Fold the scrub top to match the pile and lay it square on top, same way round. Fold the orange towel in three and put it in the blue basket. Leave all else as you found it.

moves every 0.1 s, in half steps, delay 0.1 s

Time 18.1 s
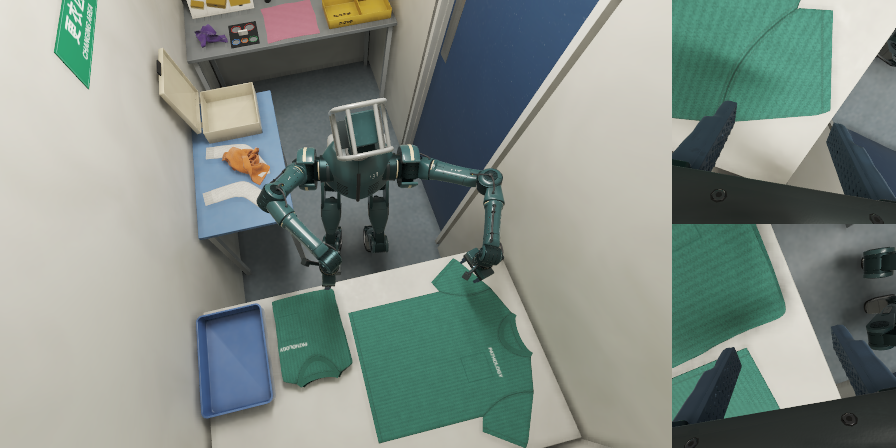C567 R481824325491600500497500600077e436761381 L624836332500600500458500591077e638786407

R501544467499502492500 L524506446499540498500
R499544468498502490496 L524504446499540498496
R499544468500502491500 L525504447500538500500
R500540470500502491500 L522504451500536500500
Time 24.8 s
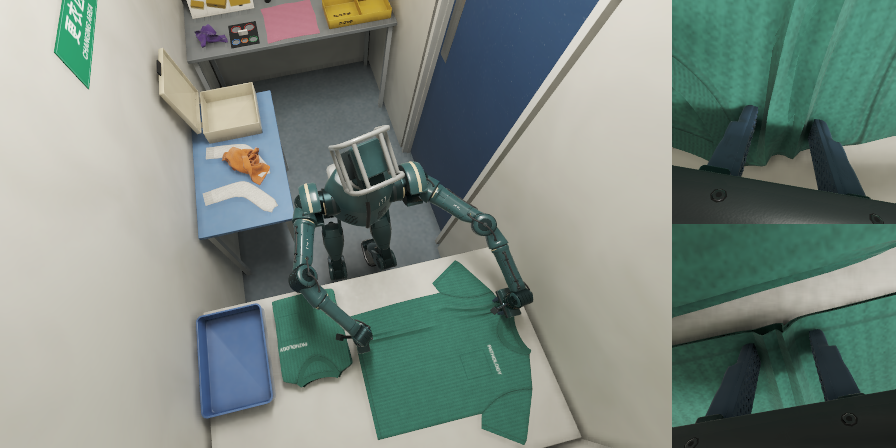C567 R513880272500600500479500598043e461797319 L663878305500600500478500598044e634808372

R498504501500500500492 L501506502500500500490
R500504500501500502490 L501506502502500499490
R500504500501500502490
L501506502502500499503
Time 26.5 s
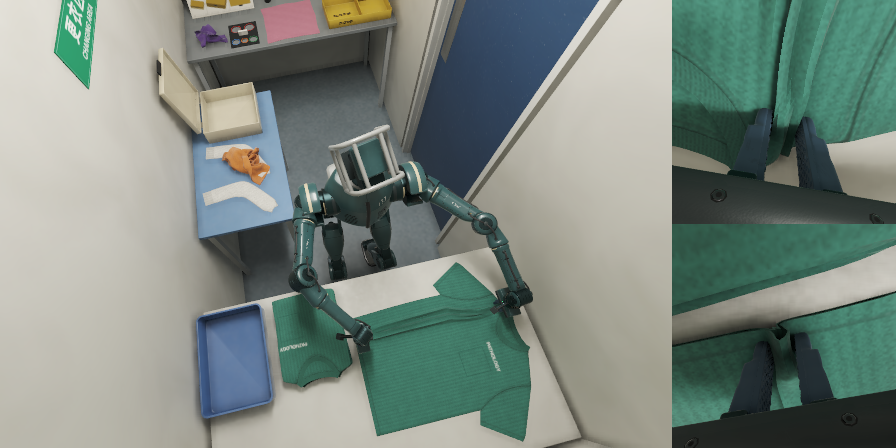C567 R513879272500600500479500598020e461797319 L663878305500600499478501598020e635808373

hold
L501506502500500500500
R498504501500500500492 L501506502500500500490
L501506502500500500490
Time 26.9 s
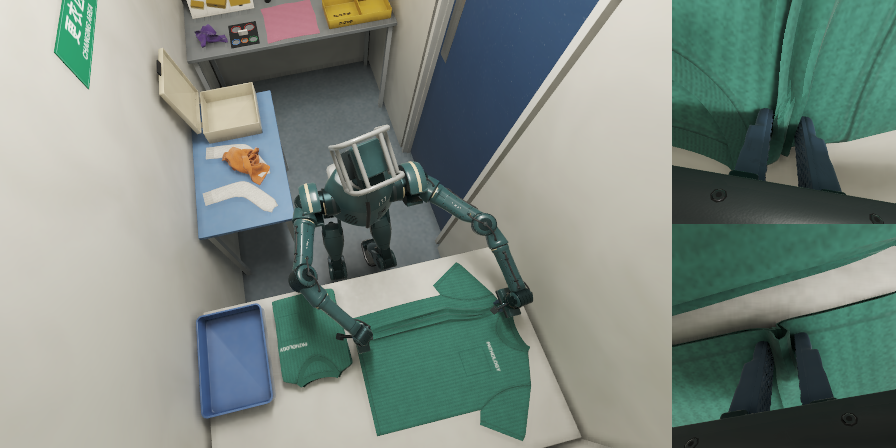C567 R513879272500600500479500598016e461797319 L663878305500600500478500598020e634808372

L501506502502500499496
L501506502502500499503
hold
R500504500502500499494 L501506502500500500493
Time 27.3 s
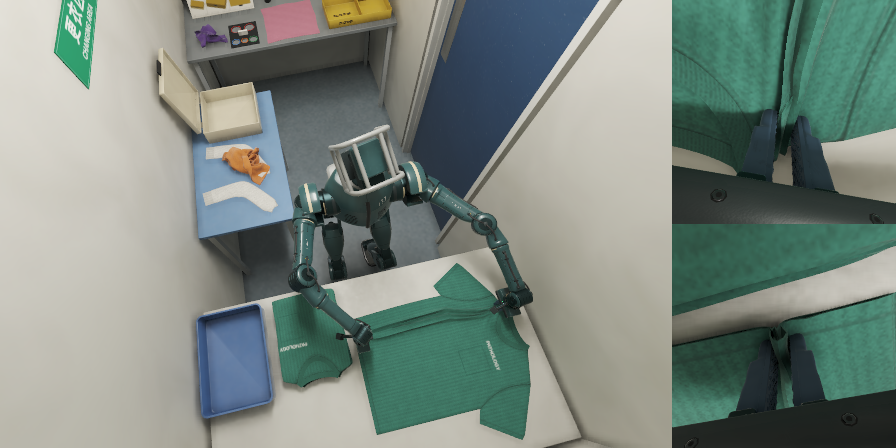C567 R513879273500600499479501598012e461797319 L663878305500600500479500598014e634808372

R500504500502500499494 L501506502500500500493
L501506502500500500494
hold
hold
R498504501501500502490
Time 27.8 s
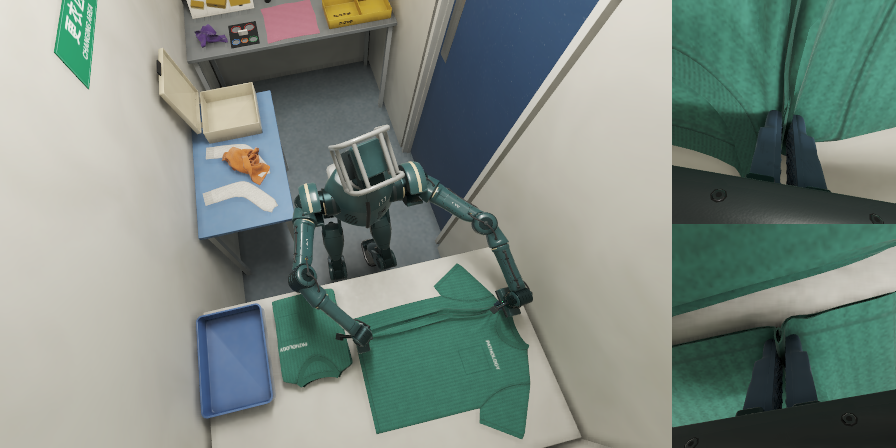C567 R513879272501600500479500598006e461797319 L663878305500600499479501598006e635808373

hold
hold
hold
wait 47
R498482501 L500482500
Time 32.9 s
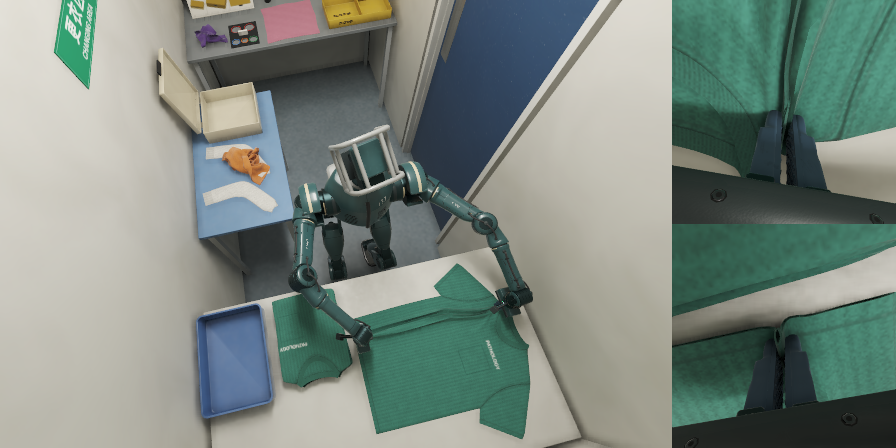C567 R513879273500600500479500598005e461797319 L663878305500600499479501598006e635808373

R498458501 L498458501
R497440499 L496442502
R498438501497500499500 L496440502e503462512
R498440501496500500500 L496442502497500499500
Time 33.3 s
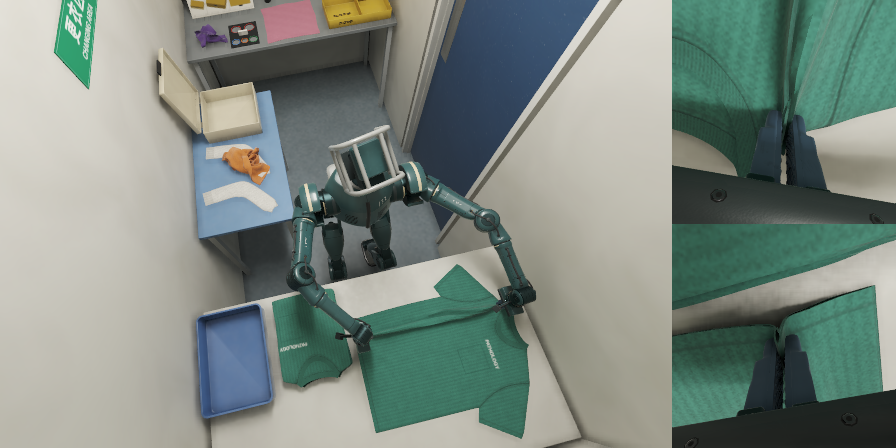C567 R513871273500600500479500598005e459793320 L663870305500600499479501598006e636804375

R498442501493500499500 L496440502495500498500
R498442501493500499500e486460513 L497440503493500499500
R496442502493500499500e486460513 L495440504493500499500
R497442503493500499500e484462514 L495442504493500499500
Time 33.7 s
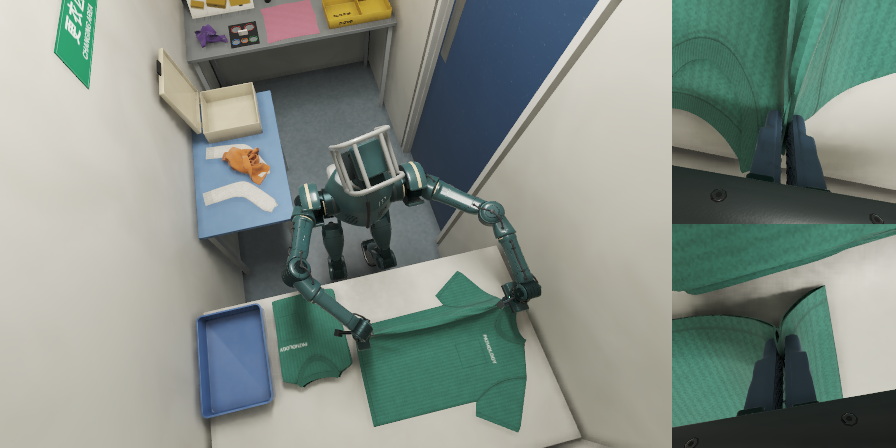C567 R513859273501600495478505598005e456785322 L662857306501600495479505598006e638797379

R496442506493500499500e482464514 L495442504493500499500
R496442506493500499500 L495442504493500499500
R496442506493500499500 L496442506493500499500
R497442508492500497500 L497442508491500500500
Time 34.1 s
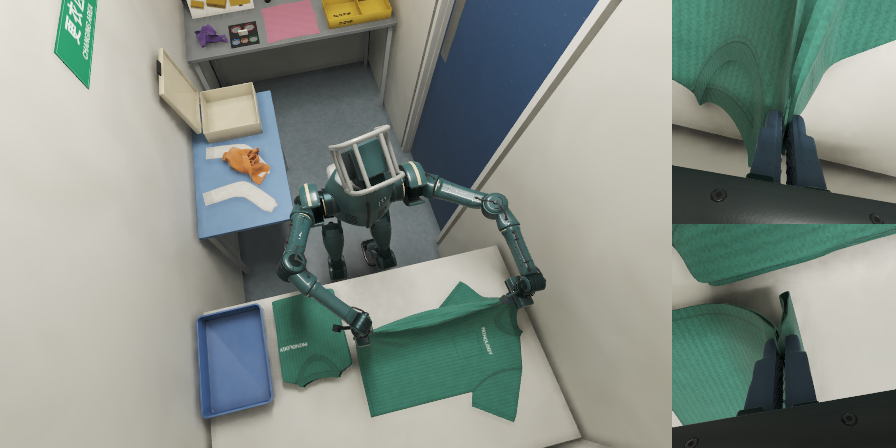C567 R512846274502599490478510597005e453778324 L661845307502599490479510597006e640791384

R495442509492500497500 L495442509493500499500
R496442511491500500500 L495442509492500497500
R495446509493500499500 L495444509492500497500
R497466508496500500500 L499466507
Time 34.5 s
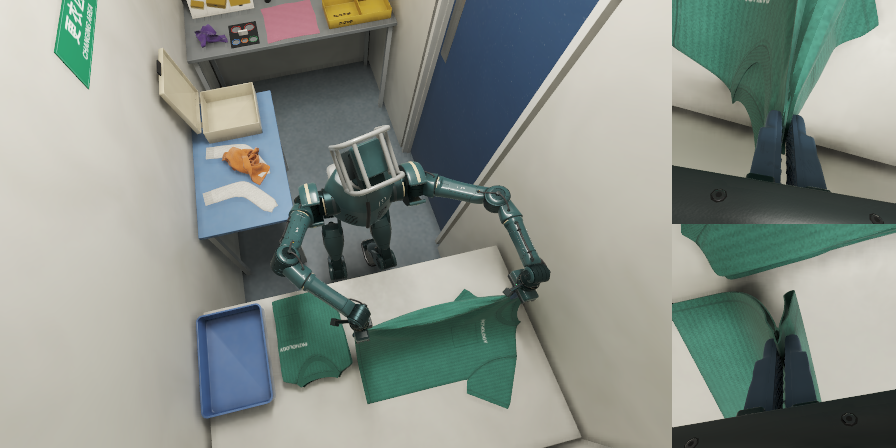C567 R511834276503599484479516596005e449772328 L660833309504599484479516596006e642788390

L499488503
R500500500 L499500498
hold
hold
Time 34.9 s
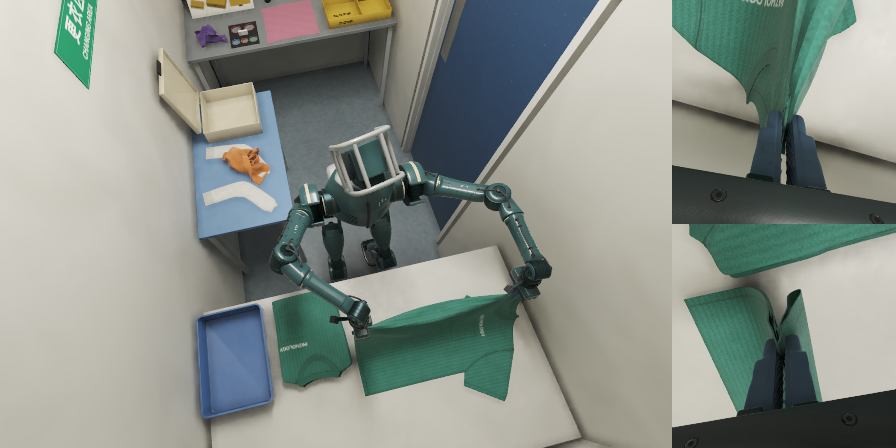C567 R511832277503599483479517596005e448769329 L660830309504599483479517596006e642787391

hold
hold
hold
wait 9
R497468508495500498500 L498468510496500500500e501484517
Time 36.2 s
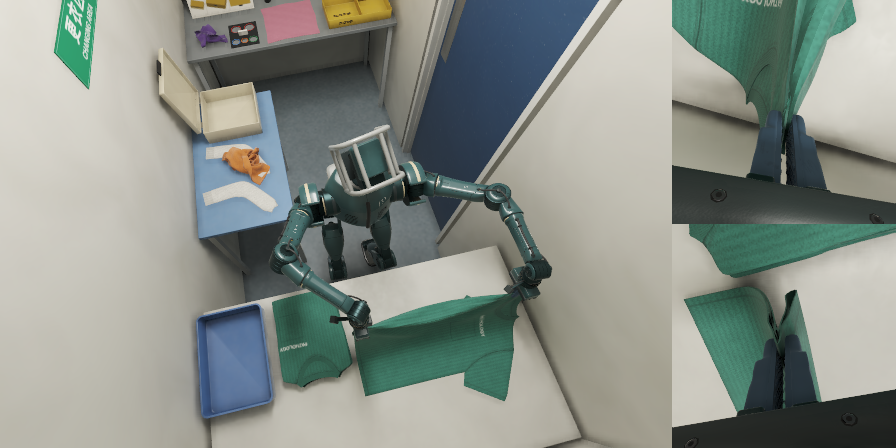C567 R511832277503599483479517596005e448769329 L659830309504599483479517596006e642787391

R493438518490500498500e479464527 L495438518490500498500
R491420524488500497500e476456535 L492420526488500497500
R491424524488500497500 L491422524488500499500
R493426523488500499500 L494426522490500498500
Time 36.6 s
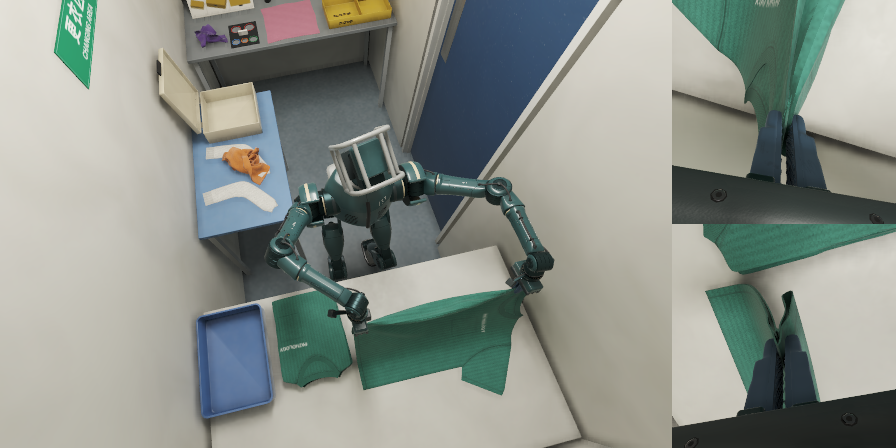C567 R510821280505597478479523595005e445764334 L658820313505597478479523595006e643783397

R492424526488500499500 L493424523490500498500
R492424526490500498500 L492424526490500498500
R492426526490500498500 L493424525488498499500
R492426526488500499500 L493426525488500497500e500482524
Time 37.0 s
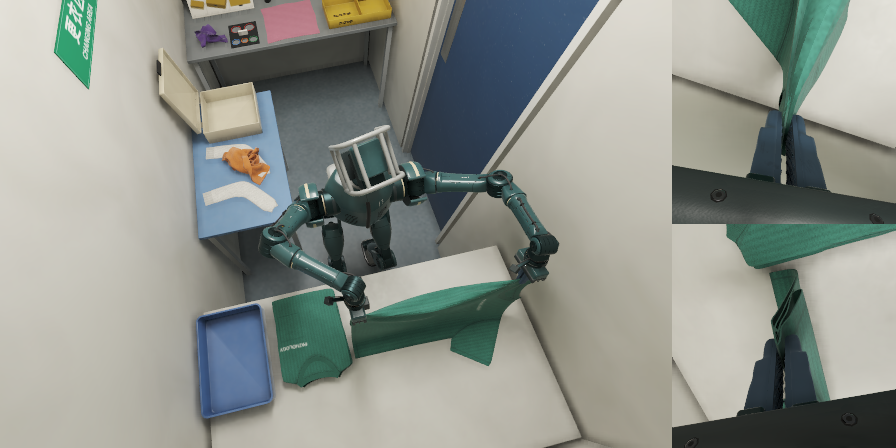C567 R508806285507595470479531593005e440758340 L657804318506595470480530593006e644780402

R492426527488500499500 L492426526489500496500e497480523
R492424527488500497500 L491424528490500498500e495480519
R490426526489502496500 L492426527490500498500e495482518
R491426528490500498500 L492426527488500499500e494482516
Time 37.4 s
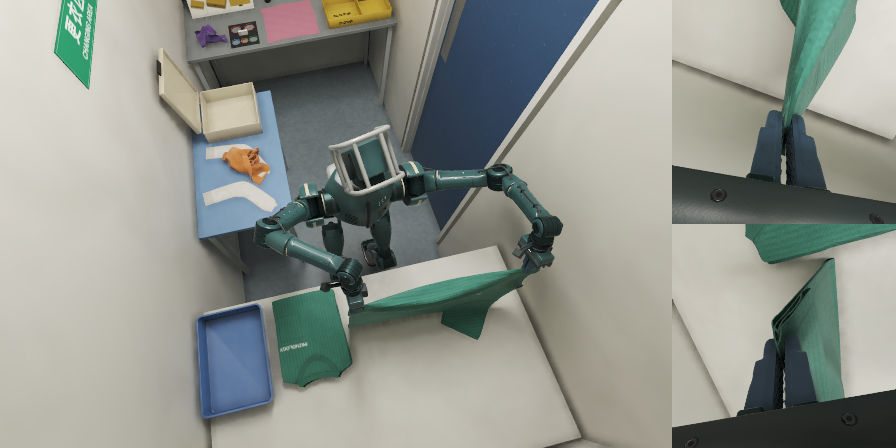C567 R507790290508592463480538590005e437752347 L655789323508593463480538590006e643777407

R491426528488500499500 L492426527488500497500e494482516
R491426528488500499500 L491426528488500497500
R491426530488500497500e494476536 L491426528490500498490
R491428530488500499500e496478537 L491426530490500498500
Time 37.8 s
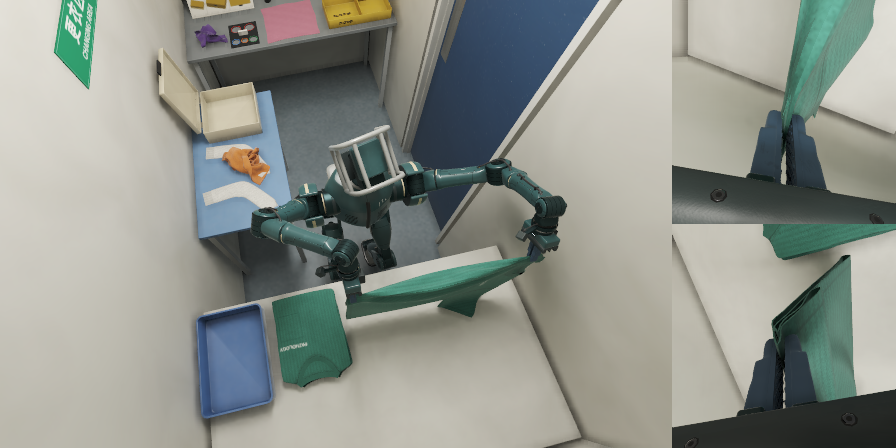C567 R505775296510589456481546587005e435748353 L654774329510589455481546587006e642773411

R491428530488500499500e497480534 L491426530489500496500
R491428530488500499500 L492426532488500497500
R492426532488500497500e498488521 L491426530488500499500
R490426533488502497500e499492513 L492428532488500499500
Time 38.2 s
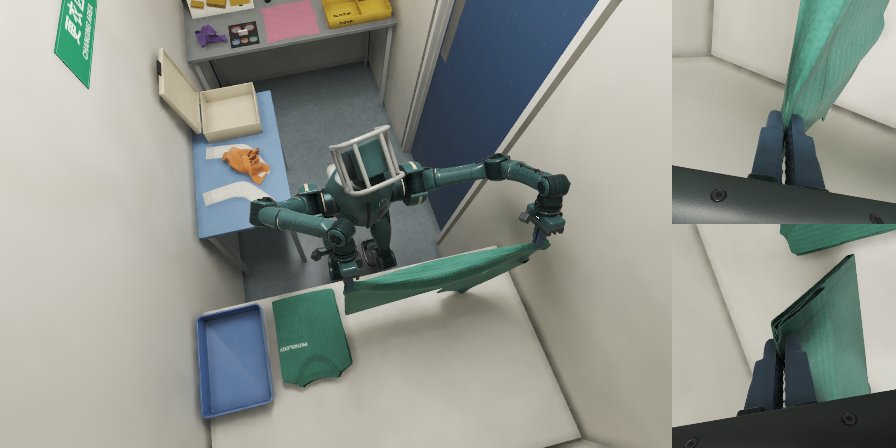C567 R503760302511585449481553583005e434744360 L652758336511585449482553583005e640768413

R490432531490502498500 L491432530489500496500
R494458520493500499500 L495456519492498497500
R499484507
hold
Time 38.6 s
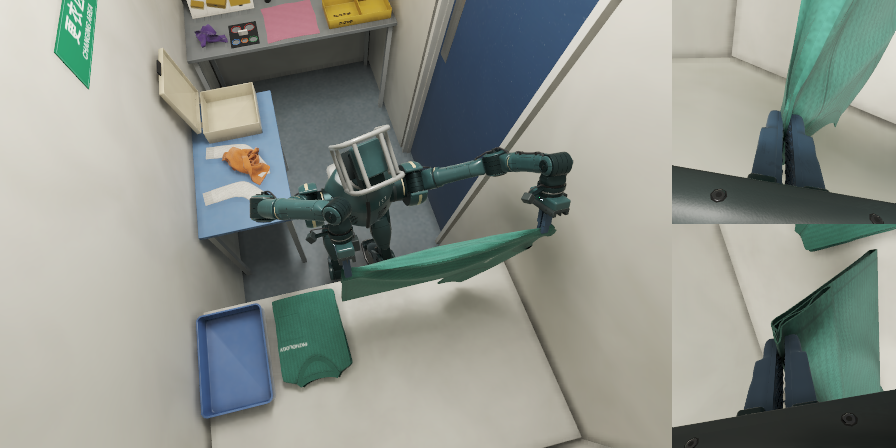C567 R501746309513581443483559579005e435742363 L650745342513581443483559579005e637763414

hold
hold
B496500500
B486501500
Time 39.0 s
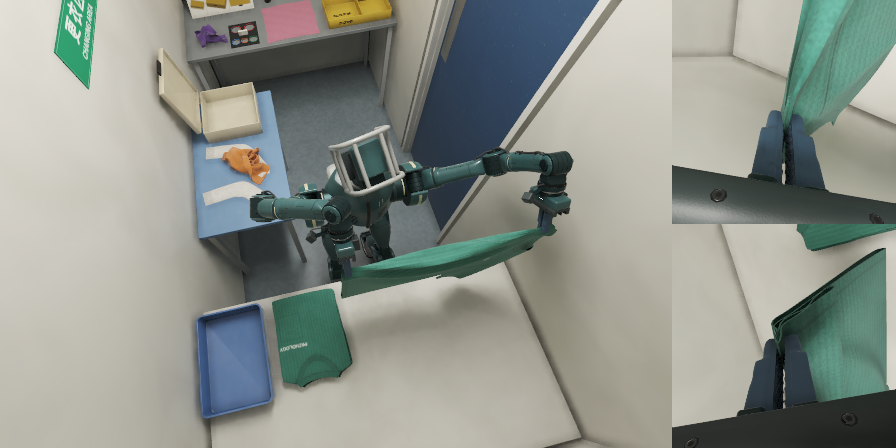C567 R501746308513581443482559579005e435742363 L650745341513581443482559579005e637763414

B471501500
L499496507 B456502500
B446502500
B443503500
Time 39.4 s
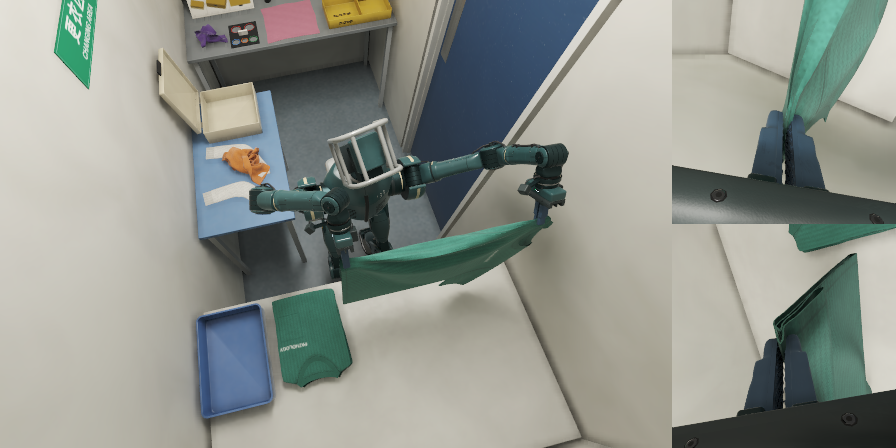C567 R500747318513581443482559579005e433742373 L649746351513581443482558579005e635763424

B447502500
B456502500
B471501500
B488501500
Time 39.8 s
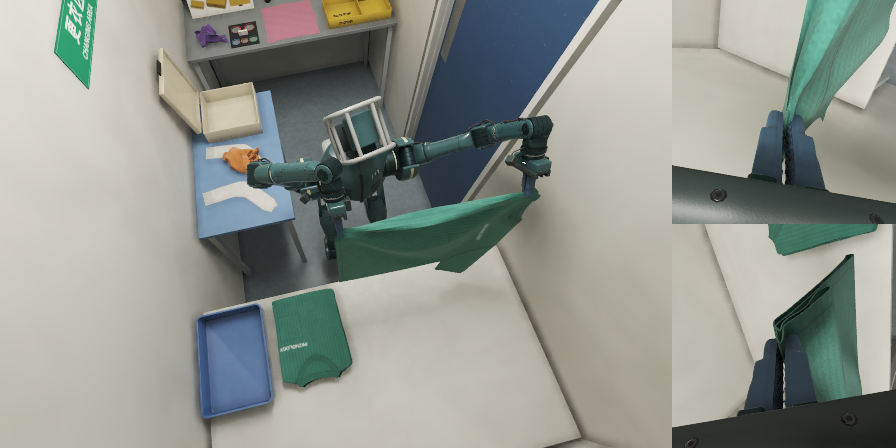C567 R496746341513581442482559579005e429742395 L644745374513581442482559579005e631763446

hold
hold
hold
hold
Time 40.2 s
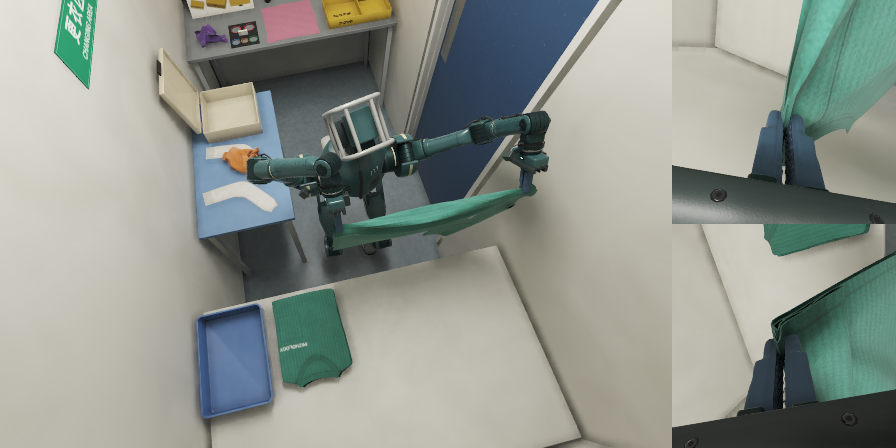C567 R496747343513581443482559579005e429742398 L644746376513581443482559579005e631763449

hold
hold
hold
hold
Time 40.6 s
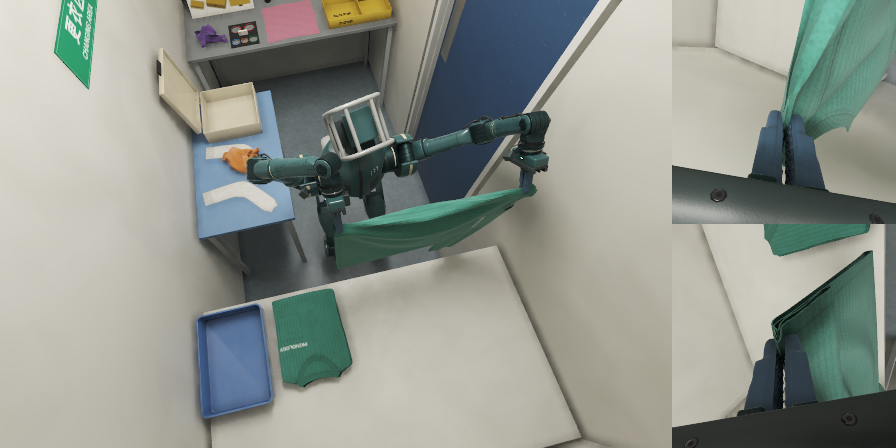C567 R495746343513581443482559579005e429742398 L644745376513581443482559579005e631763449

hold
L500500500
hold
hold
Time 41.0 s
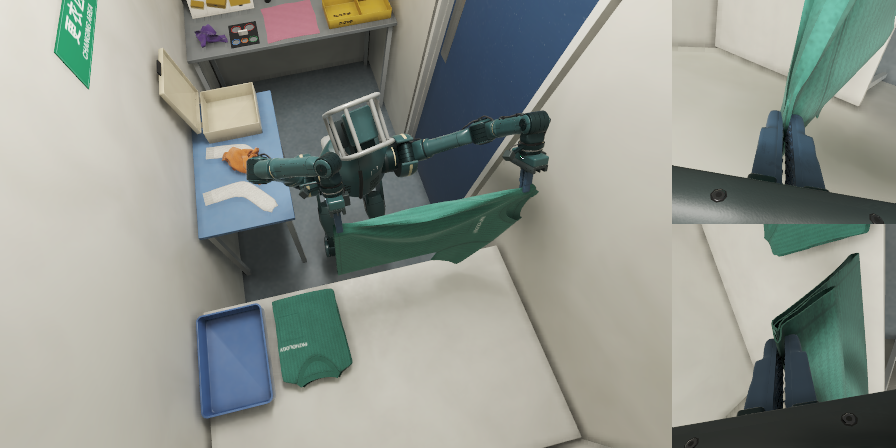C567 R495746343513581443482559579005e429742398 L644745376513581443482559579005e631763449

hold
hold
hold
hold
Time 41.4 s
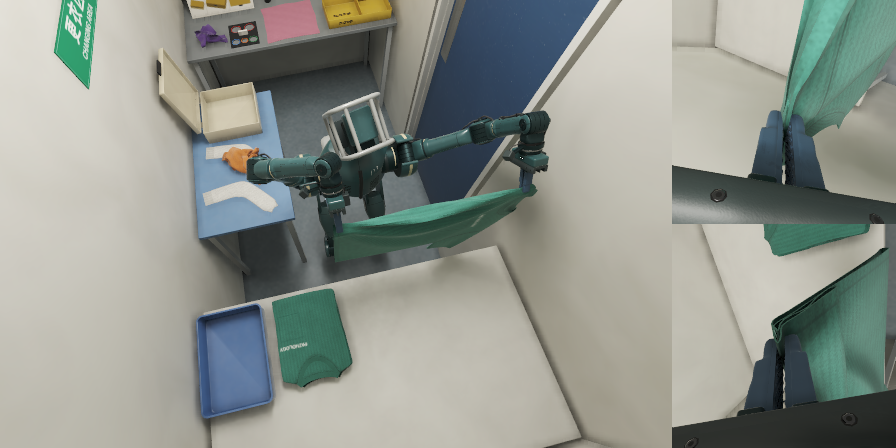C567 R495746343513581443482559579005e429742398 L644745376513581443482559579005e631763449

hold
hold
hold
hold
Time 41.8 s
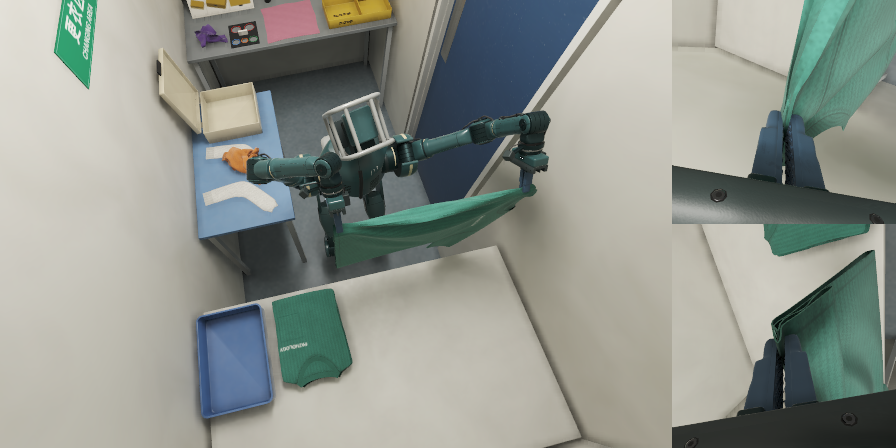C567 R495746343513581443482559579005e429742398 L644745376513581443482559579005e631763449

hold
hold
hold
hold
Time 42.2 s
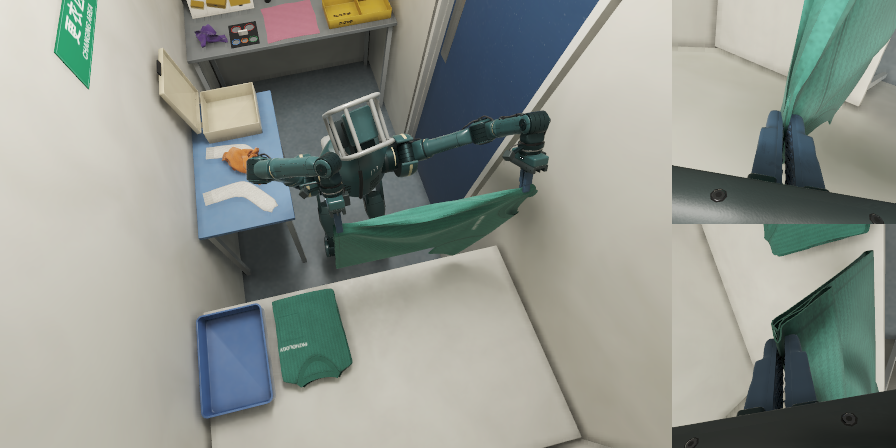C567 R495746343513581443482559579005e429742398 L644745376513581443482559579005e631763449

hold
hold
hold
hold
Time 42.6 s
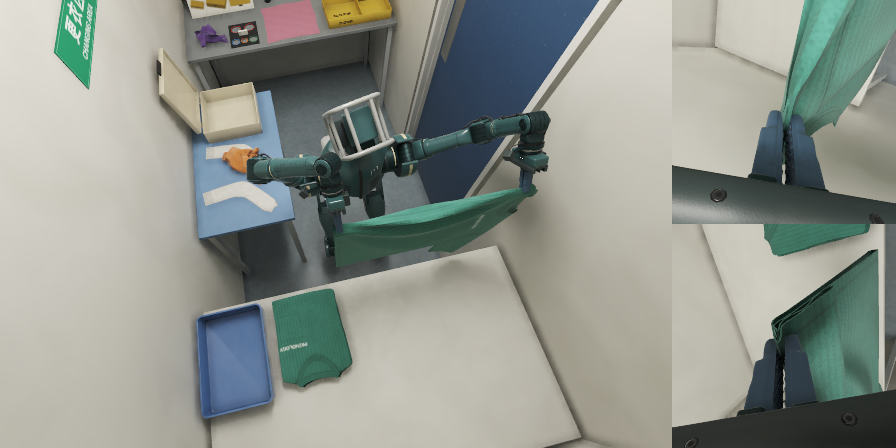C567 R495746343513581443482559579005e429742398 L644745376513581443482559579005e631763449

hold
hold
hold
hold
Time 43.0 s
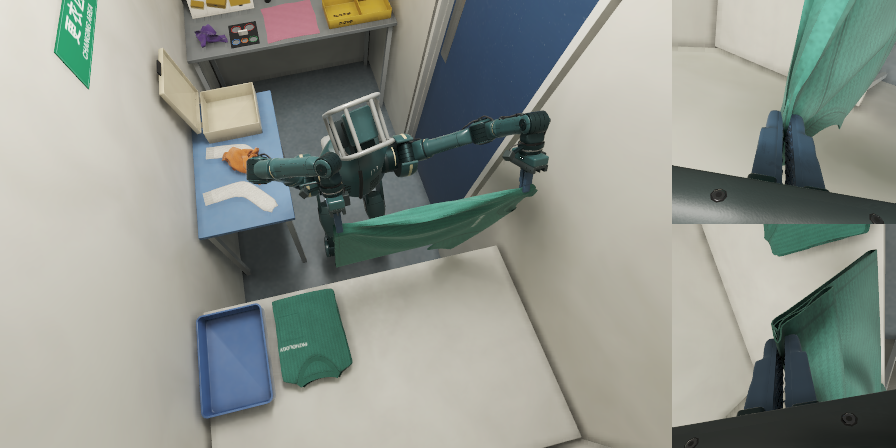C567 R495746343513581443482559579005e429742398 L644745376513581443482559579005e631763449

hold
hold
hold
hold
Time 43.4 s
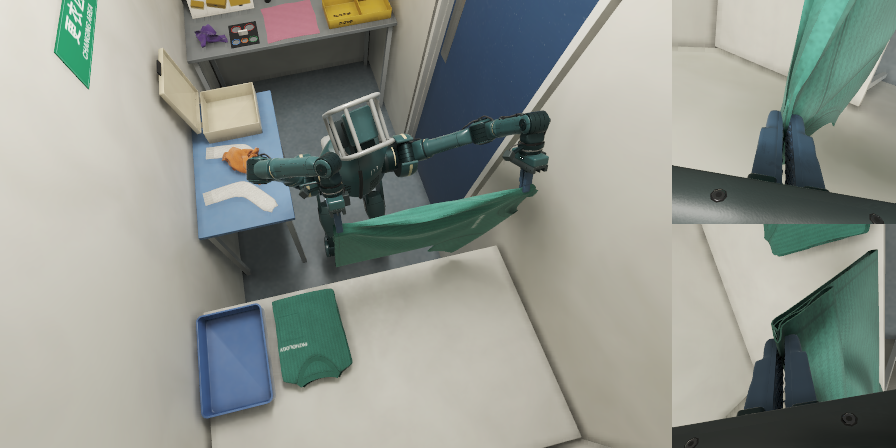C567 R495746343513581443482559579005e429742398 L644745376513581443482559579005e631763449

hold
hold
R497530512504500500500 L497530512504500500500
R494562522510500502500 L494560522510500502500
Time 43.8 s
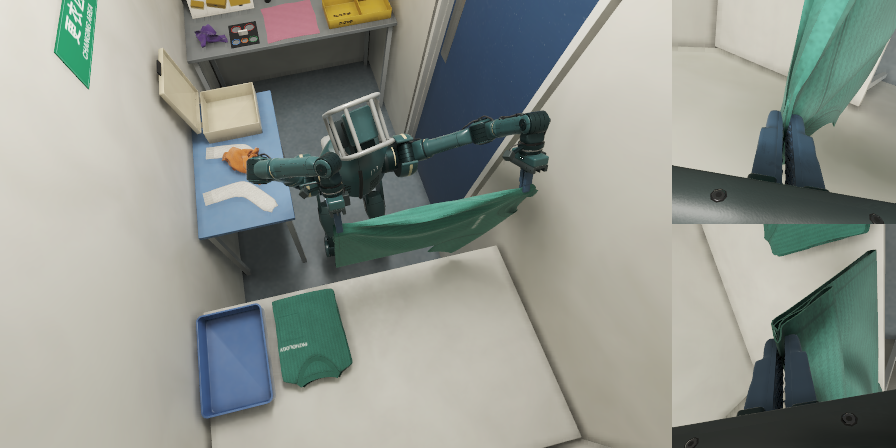C567 R495746343513581443482559579005e429742398 L644745376513581443482559579005e631763449

R494576520512500503500 L496578521512500503500
R495576513512500503500 L498578514512500503500
R496578506512500503500e480518489 L499578507512500503500
R497578503512500503500e484516488 L498576505512500503500
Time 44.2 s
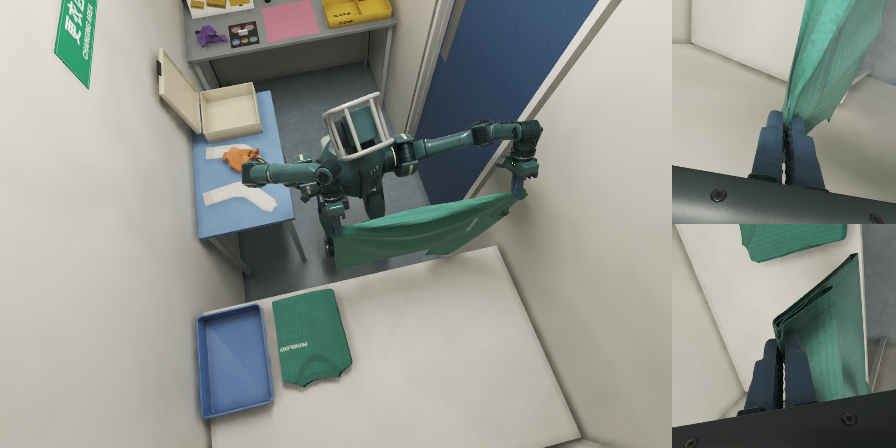C567 R494761347511585449481552583005e423746396 L643760380512585449481552583005e637773453

R499576503514500502500e486516484 L500576504512500503500
R501576502514500502500 L499578503512500503500
R501578502512500503500 L501578502512500503500
R500578500512500503500 L501578502512502503500
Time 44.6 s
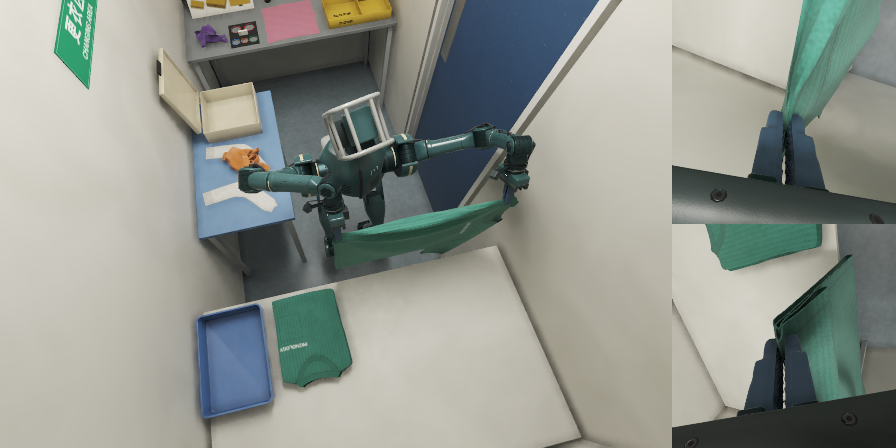C567 R494777348509590457480544588005e420749393 L643776381510590457480544587005e640781456

R500576500512502501500 L501578502512500503500e507526512
R499578498512500503500 L500578500514500502500
R499578498512500503500e498518481 L499576498512500503500
R500578496514500502500e499518478 L500578496512500503500
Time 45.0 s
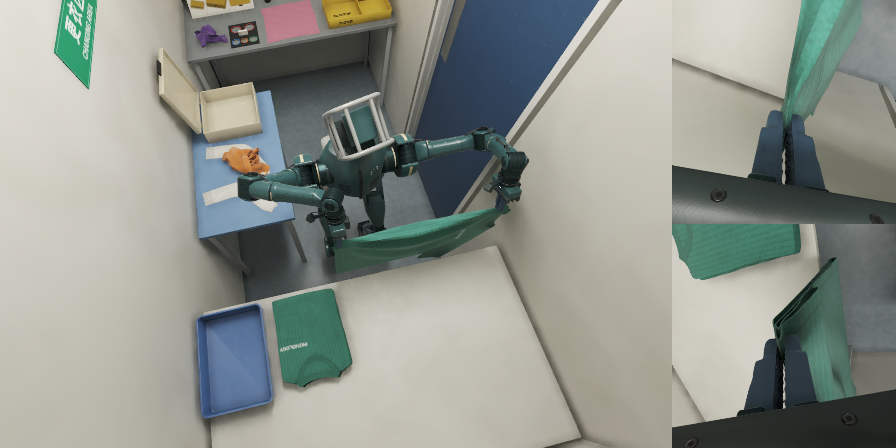C567 R494793348507593465480536591005e419754388 L643792381508593465480536591005e642788458

R502578495514500502500e502518475 L503578497512500503500
R501578493514500502500e505522472 L502578495514500502500
R500578491512500503500e508524473 L501580493514500502500
R502574490512500501500e508524473 L502574490512500503500
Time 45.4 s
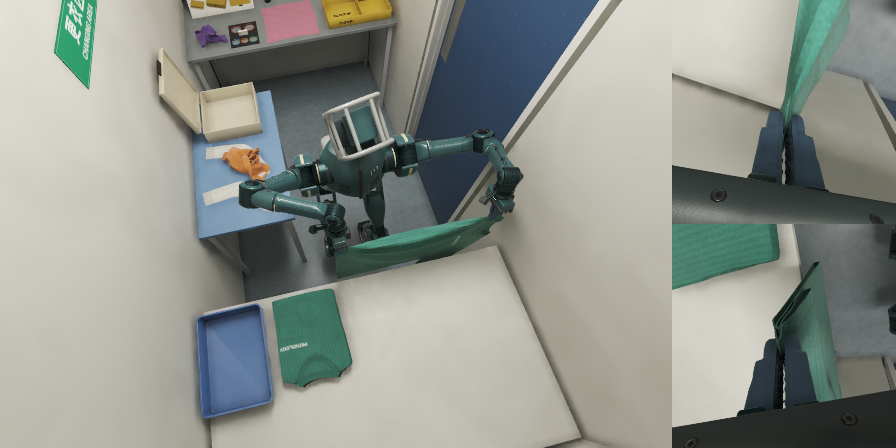C567 R495810346506597474479526594005e419758383 L643809379506596474479527594005e643793459

R502548495507500501500 L502548495
L501516497503500501500
hold
hold
